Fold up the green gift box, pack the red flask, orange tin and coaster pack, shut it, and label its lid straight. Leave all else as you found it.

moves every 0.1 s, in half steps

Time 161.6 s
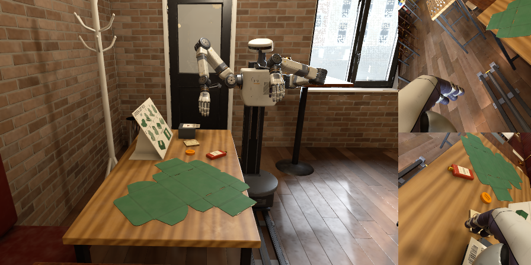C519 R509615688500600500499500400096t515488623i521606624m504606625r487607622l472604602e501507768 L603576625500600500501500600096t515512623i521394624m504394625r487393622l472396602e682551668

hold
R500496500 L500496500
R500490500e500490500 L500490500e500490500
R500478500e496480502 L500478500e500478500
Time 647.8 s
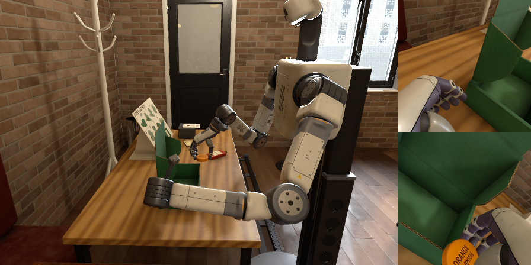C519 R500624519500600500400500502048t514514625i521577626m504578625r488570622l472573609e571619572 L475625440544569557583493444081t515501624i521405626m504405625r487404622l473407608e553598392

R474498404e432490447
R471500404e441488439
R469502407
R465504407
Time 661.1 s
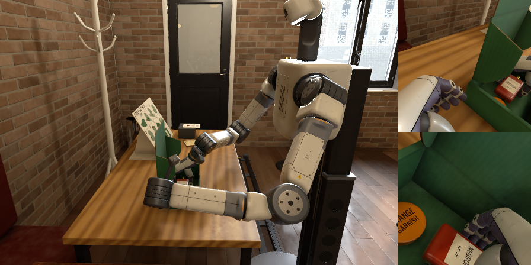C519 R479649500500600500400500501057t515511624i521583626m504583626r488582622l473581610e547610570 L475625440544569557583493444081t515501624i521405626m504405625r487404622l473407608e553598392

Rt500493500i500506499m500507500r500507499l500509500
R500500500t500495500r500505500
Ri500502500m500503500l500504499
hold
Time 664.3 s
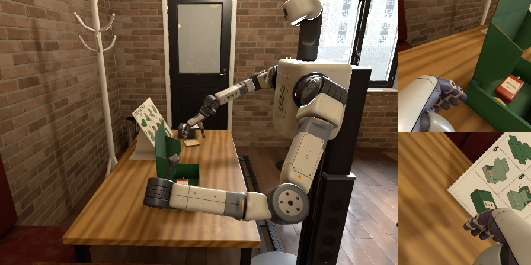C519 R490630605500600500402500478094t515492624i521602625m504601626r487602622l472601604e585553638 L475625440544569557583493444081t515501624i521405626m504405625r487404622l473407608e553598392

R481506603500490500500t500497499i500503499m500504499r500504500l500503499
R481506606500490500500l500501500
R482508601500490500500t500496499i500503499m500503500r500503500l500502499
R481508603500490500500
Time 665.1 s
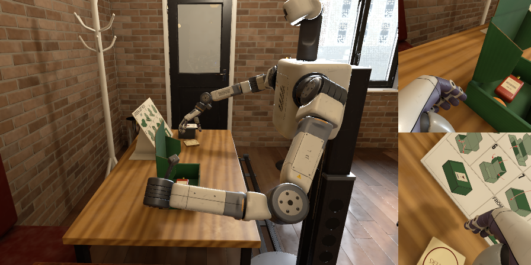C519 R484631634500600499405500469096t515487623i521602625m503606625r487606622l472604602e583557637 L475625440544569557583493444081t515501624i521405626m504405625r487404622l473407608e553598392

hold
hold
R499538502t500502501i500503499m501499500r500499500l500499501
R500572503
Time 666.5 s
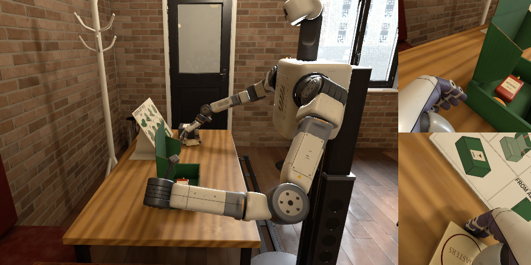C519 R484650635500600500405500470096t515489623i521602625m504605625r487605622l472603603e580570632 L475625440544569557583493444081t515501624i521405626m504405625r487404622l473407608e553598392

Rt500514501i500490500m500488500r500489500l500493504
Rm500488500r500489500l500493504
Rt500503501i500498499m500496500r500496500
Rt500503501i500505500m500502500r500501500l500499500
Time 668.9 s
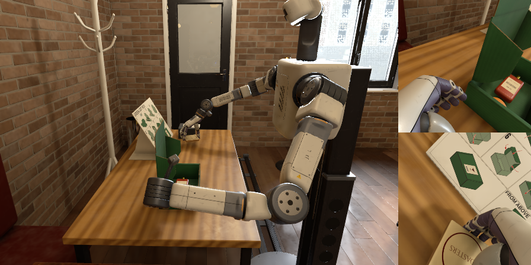C519 R485639630500600500404500471081t515500626i521597627m504596625r488596621l472595607e583561636 L475625440544569557583493444081t515501624i521405626m504405625r487404622l473407608e553598392

R515470412500508500500
R517478403500508500500
R515478402498510499500
R515480402498510499500
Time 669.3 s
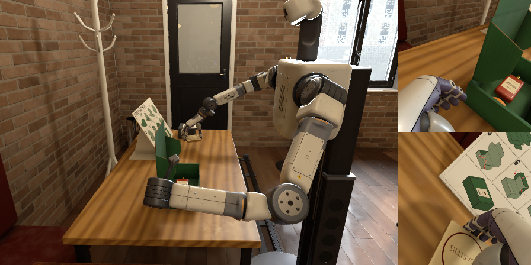C519 R488634611500600500403500477081t515500626i521597627m504596625r488596621l472595607e585555637 L475625440544569557583493444081t515501624i521405626m504405625r487404622l473407608e553598392

R517480403498510499500
R517478403500510500500
R516478405500510500500
R515480402500510500500
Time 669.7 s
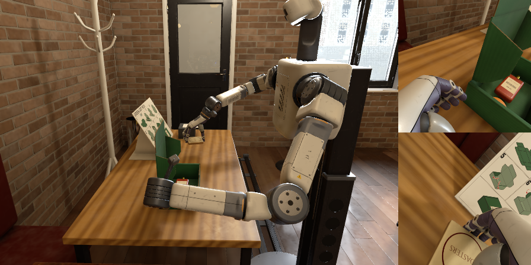C519 R492629590500600500401500484081t515501626i521597627m504596625r488596621l472595607e584559636 L475625440544569557583493444081t515501624i521405626m504405625r487404622l473407608e553598392

R514484404498508499500
R515488402498508499500
R517492400500508500500t498513501r500496501
R515494402500508500500
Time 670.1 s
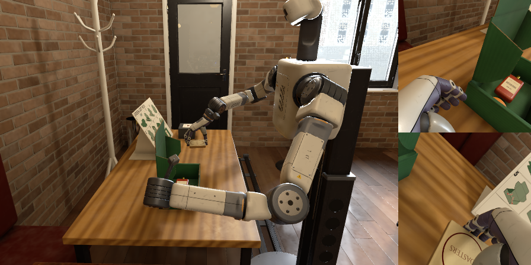C519 R495626570500600500400500490081t515501626i521597627m504596625r488596622l472595607e579574631 L475625440544569557583493444081t515501624i521405626m504405625r487404622l473407608e553598392

R517496400500506500500e458578449
R517494400500506500500e453576443
R518494399500506500500r500497500e451576432
R515494402500508500500e450572423
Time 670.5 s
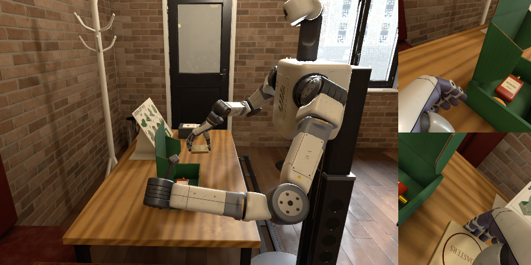C519 R499625549500600500400500495081t515501626i521597627m504596625r487596622l472595607e570591618 L475625440544569557583493444081t515501624i521405626m504405625r487404622l473407608e553598392

R515494402500508500500
R514496401500506500500
R505496402500506500500
R487496403t500512501
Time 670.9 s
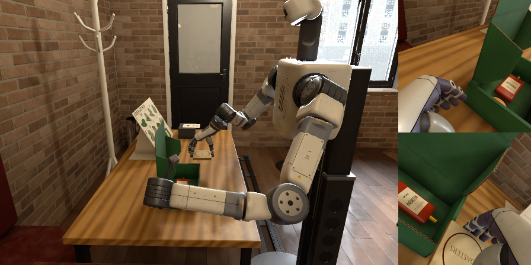C519 R501624528500600500400500501081t514501626i521597627m504596625r487596622l472595607e560604599 L475625440544569557583493444081t515501624i521405626m504405625r487404622l473407608e553598392

R470498406
R459498410e441510412
R454502414e443502418
R440512433
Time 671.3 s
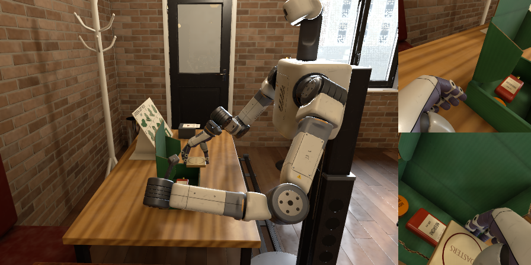C519 R494624509500600500400500501081t515501626i521597627m504596625r487596622l472595607e548607580 L475625440544569557583493444081t515501624i521405626m504405625r487404622l473407608e553598392

R427528451
R431548469
R448564479
R473564490
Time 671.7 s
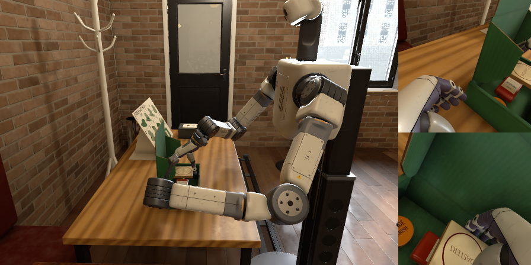C519 R480633500501600500400501501081t515501626i521597627m504596625r487596622l472595607e543607571 L475625440544569557583493444081t515501624i521405626m504405625r487404622l473407608e553598392

R488556496
R497544500
R500536503500500500500
R500522503
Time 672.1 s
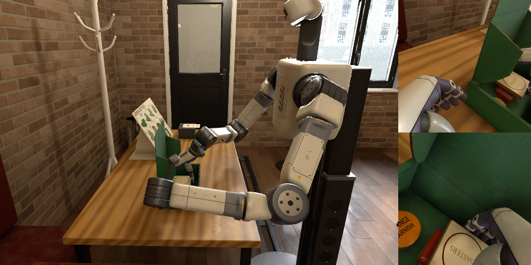C519 R479643500500600500400500501081t515501626i521597627m504596625r487596622l472595607e546609570 L475625440544569557583493444081t515501624i521405626m504405625r487404622l473407608e553598392

hold
hold
hold
Rt500506500i500498500m500497500r500498500
Rt500501500i500499500m500499500r500500501
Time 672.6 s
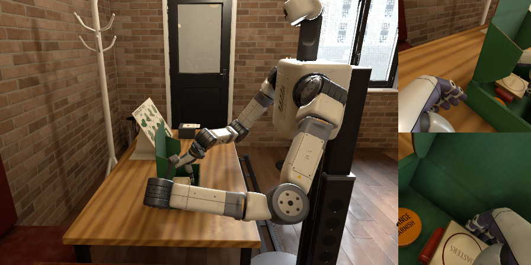C519 R479644500500600500400500501081t515500626i521597626m504596625r487596622l472595607e546609570 L475625440544569557583493444081t515501624i521405626m504405625r487404622l473407608e553598392

Rt500499500i500501500m500501500r500501500l500501500
Rr500501500
R503480500i500501500m500501500l500501500e492492504
R503448500e482486504
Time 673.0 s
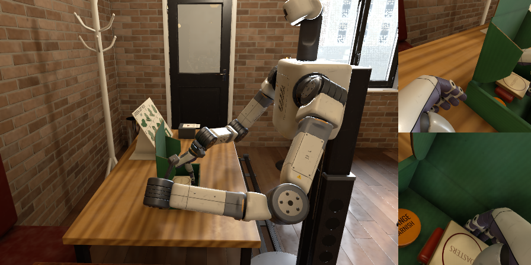C519 R479641500500600500400500501085t515498626i521598626m504598625r487597622l472596606e546609571 L475625440544569557583493444081t515501624i521405626m504405625r487404622l473407608e553598392

R511426498t500500501i500501500m500501500r500501500l500501500e480486500
R524428498500500503500e487492500
R535442496501500506500t500498500i500502500m500503500r500503500l500503499
R541456495500500507500t500496500m500506500r500506500l500505497
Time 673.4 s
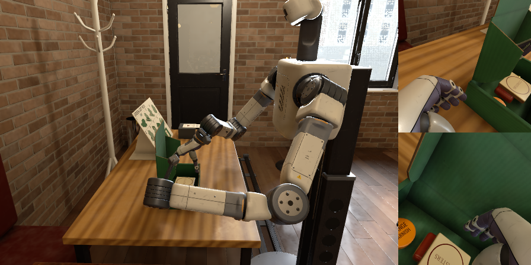C519 R485627499497600500400497501088t515497625i521600626m504600625r487600622l472599605e543607571 L475625440544569557583493444081t515501624i521405626m504405625r487404622l473407608e553598392

R543464492500500507500t500493499i500504499m500508500r500508500l500509495
R543466492501500508500t500493498i500506498l500507496
R533474492500500507500t500494498
R518488496l500501500
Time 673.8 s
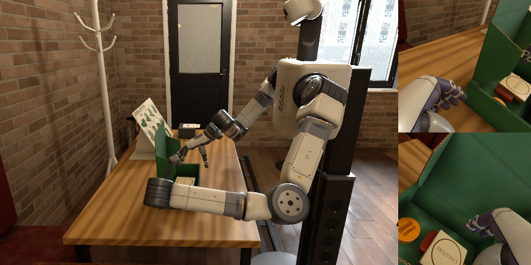C519 R492621498491600500400491501096t515490623i521603625m504606625r487607622l472605602e545608571 L475625440544569557583493444081t515501624i521405626m504405625r487404622l473407608e553598392

Rt500498499i500503499
hold
Rt500499500
hold
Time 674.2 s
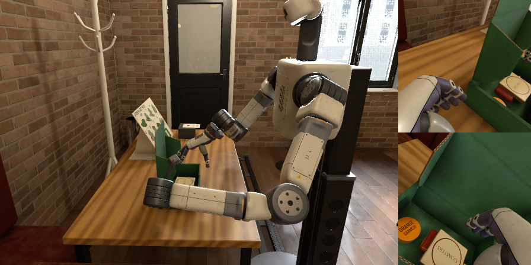C519 R492621498492600500400492501096t515488623i521606624m504607625r487607622l473603603e545608571 L475625440544569557583493444081t515501624i521405626m504405625r487404622l473407608e553598392

hold
hold
R494484495500500503500t500503501i500498501m500497500r500497500l499499500 L474522518
R487466490501500506500t500505501i500495501m500495500r500495500l500497502 L450542538500498500500
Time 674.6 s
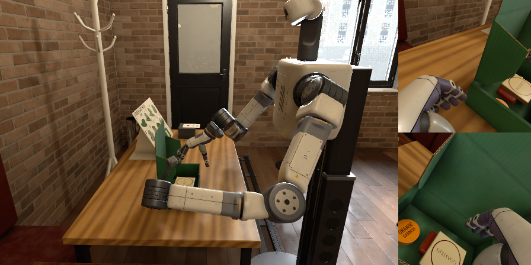C519 R492619497490600500400490501096t515489623i521604625m504605625r487605622l472601604e544608570 L471628443544569558583493444081t515501624i521405626m504405625r487404622l473407608e552598394

R483458490501500506500m500495500 L443546560
R483458490501500506500t500505501r500495500l500498501 L454538573
R487456488501500506500t500511502i500495501m500496500e472482484 L468530583
R486456489501500506500t500505500i500495500m500495500r500496500l500497501 L484524583
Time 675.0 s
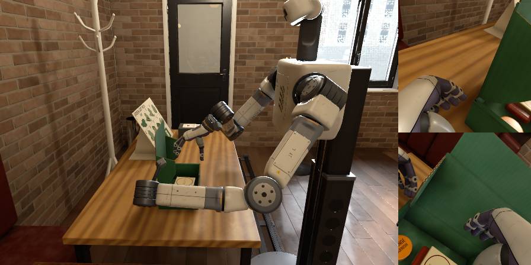C519 R488610495486599501401486501085t515498625i521598626m504600625r487599622l473599605e539605566 L463635458544569558583493444081t515501624i521405626m504405625r487404622l473407608e542599406

R486458489499500504500m500495500r500496500 L500518567
R486458489499500504500t500501500i500499500m500499500r500495500l500497502 L511514546
R484456488500500507500t500510501i500495501m500496500r500496500 L519506521
R485456486500500507500t500504500i500496500m500495500r500496500l500495502 L524502508
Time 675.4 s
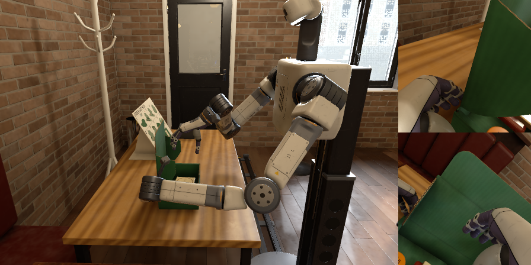C519 R485601493482598500402482501075t515504625i521593626m504595625r487594622l473595607e534601562 L465638466544569558583493445081t515501624i521405626m504405625r487404622l473407608e543602410

R486458489501500506500t500501499i500497499r500496500 L516500499
R486458489501500506500t500499499i500499499m500495500r500496500l500495502 L506500499
R484458491501500506500t500502500i500496500m500495500r500496500
R484460491501500506500t500504500i500497500m500499500r500495500l500496501e475476487 L500500500
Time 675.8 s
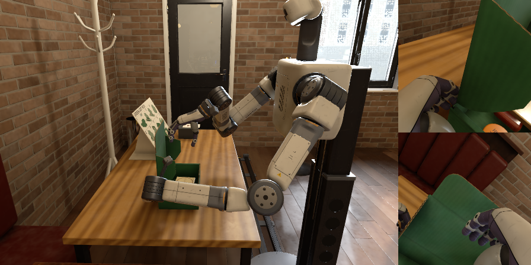C519 R481592490478598501402478501069t515505625i521589625m504589625r487589622l473590609e529597558 L466638466544569558583493445082t515501624i521404625m504405625r487404622l473407608e545603409

R486458489500500507500t500510500i500494500m500498500r500495500l500496500e475474487
R486458489t500503500i500495500m500495500r500495500l500495500
R486458489499500504500t500503500i500495500r500496500
R486458489501498506500t500503500i500495500m500495500r500495500l500496500
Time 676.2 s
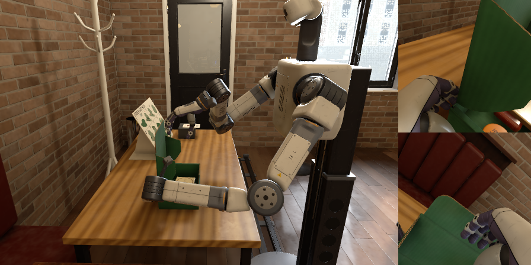C519 R478583488474597500403474501058t515510625i521583625m504584625r487583622l473584609e525592555 L467638466544569558583493445082t515501624i521404625m504405625r487404622l473407608e545603409

R486458489500500507500i500495500m500495500r500496500
R484458488500500507500t500504500i500495500m500495500r500495500l500495500
R478460489t500503500i500496500m500495500
R469464492499500504500t500499500i500499500m500499500
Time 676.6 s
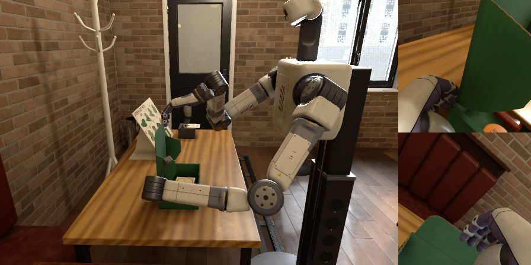C519 R474574486471596500404471501048t515515625i521577625m504578625r487578622l473579609e521587551 L467638466544569558583493445082t515501624i521404625m504405625r487404622l473407608e545603409

R441474496t500506500i500497500m500498500
R417488501t500504500i500497500m500496500r500497500l499498500e483470503
R430510500t500505500 Li501501500
R462528501t500504499i500497500r500495500l500496500
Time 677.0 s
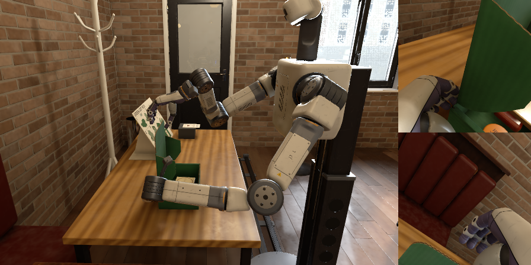C519 R460573485470595500405470501041t515519625i521575625m504575625r487575622l472577609e518582551 L466638466544569558583493445082t515501624i521405625m504405625r487404622l473407608e545603409

R487542500t500504500i500496500m500496500 Li500501500
R497542500t500505499m500498499r500496500l500496500
R500536500502500501500t500503500i500497500m500496500
R500526500t500504500i500497500m500499500r500497500l500497500
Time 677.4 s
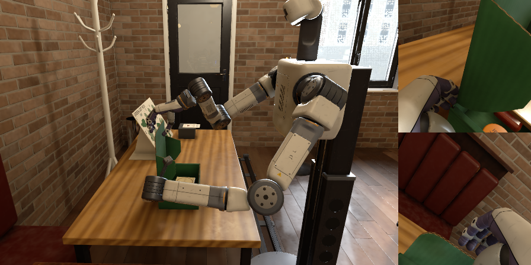C519 R459581485469595501405469501032t515524624i521570625m505571625r487570622l472573609e520586552 L467638466544569558583493445082t515501624i521405625m504405625r487404622l473407608e545603409

R500518500t500502500m499497500
R500516500t500505499i500496499m500499499
R500510500t499500500i500499500m500498500
Rt500505499i500497499
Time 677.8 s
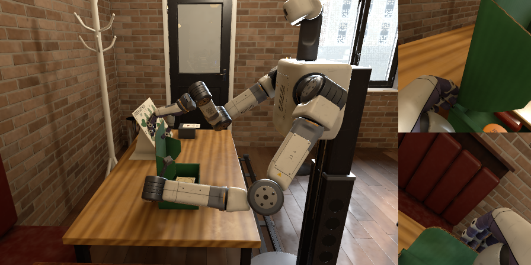C519 R459584485469595501405469501026t515527624i521567625m504569625r487569622l473571609e521587553 L467638466544569558583493445082t515501624i521405625m504405625r487404622l473407608e545603409

Rt501510498i500495499m500498500
Rt500498500i500501500m500499500
Rt500497501i500500501m500497500r500497500l500497500
Rt500499501m500499500
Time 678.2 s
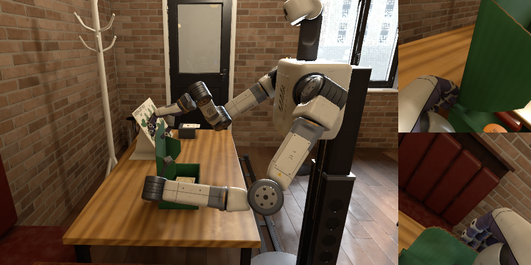C519 R459584485469595501405469501023t515528624i521566625m504567625r487567622l473570609e521588553 L467638466544569558583493445082t515501624i521405625m504405625r487404622l473407608e545603409

Rt500499501m500498500
Rt500505499i500497499
Rt500501500i500497500m500496500r500497500l500497500
R502500501t500504499i500498500m500499500
Rt501510498i500495499m500498500
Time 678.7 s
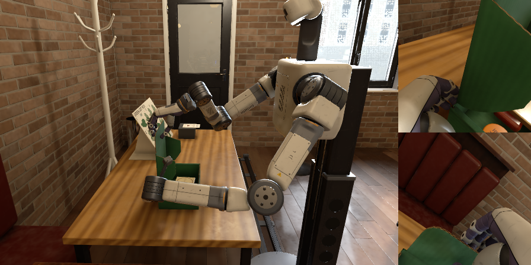C519 R459584485469595501405469501017t515531624i521563625m504564625r487564622l473567609e521588553 L467638466544569558583493445082t515501624i521405625m504405625r487404622l473407608e545603409

Rt500501500i500499500
Rt500505499i500496499m500497500
Rt499497501i500501500m500499500
Rt499498502i501499501m500497501r500497500l500497500
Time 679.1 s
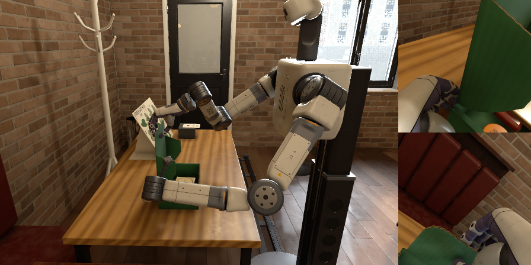C519 R459584486469595501405469501010t515536623i521560624m504562625r487563622l473566609e522588553 L467638466544569558583493445082t515501624i521405625m504405625r487404622l473407608e545603409

Rt500499501i500500501m499500500
R501498498t500499501m500498500r500498500
hold
hold
Rt500502500i500497500m500497500r500497500l500497500
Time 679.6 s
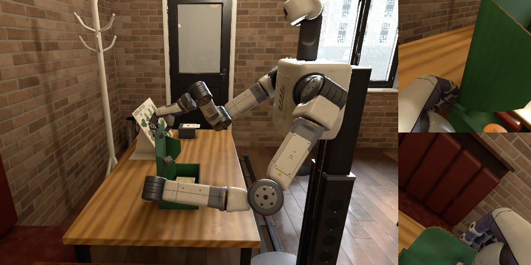C519 R459584485469595501405469501011t515534625i521560625m504560625r487560622l473563609e521588553 L467638466544569558583493445082t515501624i521405625m504405625r487404622l473407608e545603409

Rt500505498i500497499m500499499
Rt500502500i500498500m500498500
Rt500506498i500497499
Rt501511496i500495498m500497499
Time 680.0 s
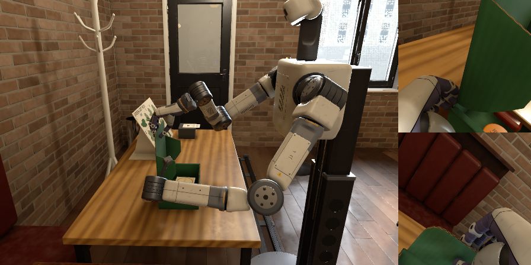C519 R459584485469595501405469501005t515537624i521557625m504558625r487558622l473560609e521588553 L467638466544569558583493445082t515501624i521405625m504405625r487404622l473407608e545603409

Rt502516494i500492497m500496498
Rt501511496i500495498r500495500l500495500
Rt501513495i500493497l500499500
R502498501i499492497m500497499r500496499l500498499
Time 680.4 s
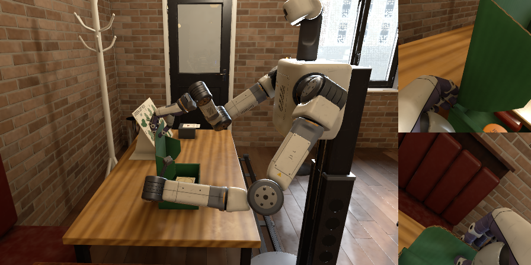C519 R459584485469595501405469501000t515541623i521555624m504556624r487556622l473559610e521588553 L467638466544569558583493445082t515501624i521405625m504405625r487404622l473407608e545603409

Rt502514494r501496498l501497499
R502500501499500502500l500498499
R507500500499500514500l500499500
R514502501500500530500r500497499
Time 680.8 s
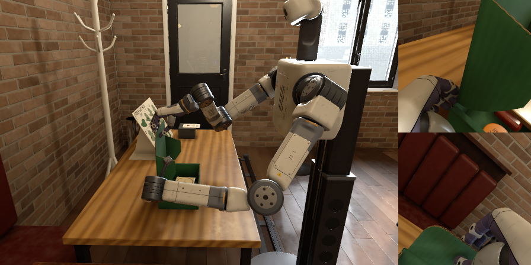C519 R460584485463593500407463500000t515541622i520555624m504555624r488555622l473559609e522589554 L466638466544569558583493445082t515501624i521404625m504405625r487404622l473407608e545603409

R518504499500500537500
R518504499500502537500t501514495e517520530 Li500502501
R517506500500502537500l501497499e516518529
R517508500501502538500e517520527
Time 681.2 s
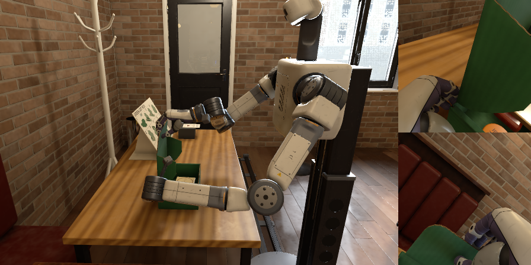C519 R463584485439579500421439500000t515541623i520555624m504555624r487555622l472561610e526593560 L467638466544569558583493445082t515501624i521404626m504405625r487404622l473407608e545603409

R524512501501500538500e522522524
R530516500500500537500e525524523
R533520499500502537500e527524520
R532526501500502537500e527522517 Li501503500
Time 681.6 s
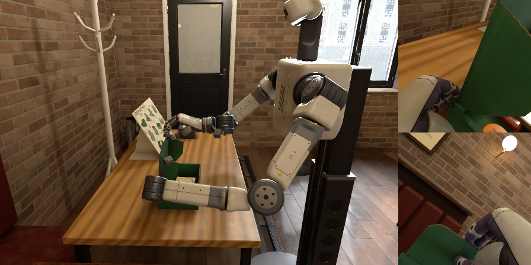C519 R469586485420560500440420500000t515541623i520555624m504556624r487556622l473562610e531598565 L467637466544569558583493445082t515501624i521404626m504405625r487404622l473407608e545603409

R529536501500502537500e525522516
R527546500500502537500
R519554501501502533500
R509560502500502530500t501511495i500490496m500496498r501494498l501497499
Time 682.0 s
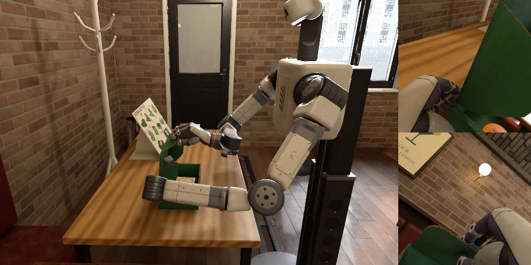C519 R475592485407537500463407500000t515543622i520556625m504557624r487556622l473559609e536602568 L467638466544569558583493445082t515501624i521404625m504405625r487404622l473407608e545603409

R499562502500502527500
R492556501501500523500m500495498l499501500 Li500504500
R490538500
hold
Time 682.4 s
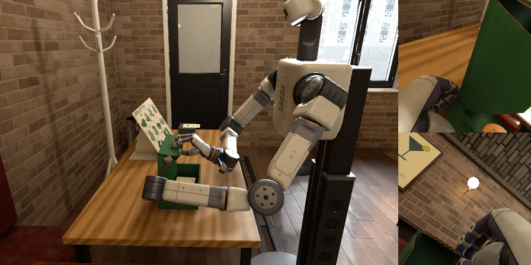C519 R474599485403523500477403500000t515541623i520555624m504557624r487555622l473559609e538604568 L467638466544569558583493445082t515501624i521405625m504405625r487404622l473407608e545603409

R494512501
hold
Rt501513495i500493498m501497499r501497498
R497518500t501510497i500495499m501498500
R499524502500502497500t501507498i500496499m500498500r500498499
R502526501t500502499i500498499m500498499r500498500e502502497
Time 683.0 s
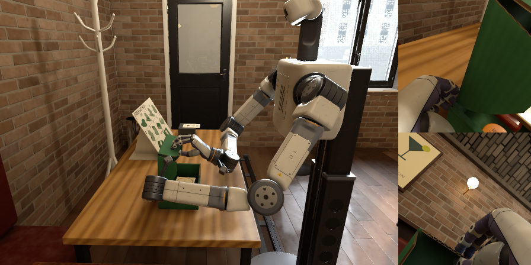C519 R475600485403522501477403500002t515541623i521557625m504559625r487557622l473559609e539605567 L467638466544569558583493445082t515501624i521405625m504405625r487404622l473407608e545603409

R502526501t500499500i500499499m499498499r500499500l500501500 Li500504501
R499524502499500494500t500498500i500500499m500500499r500501499l500503500
R496522502500500493500t500501499i500498499m500498498r500499499l500501500
R496520502500502493500t500500499i500499499m500499498r500500499l500503500
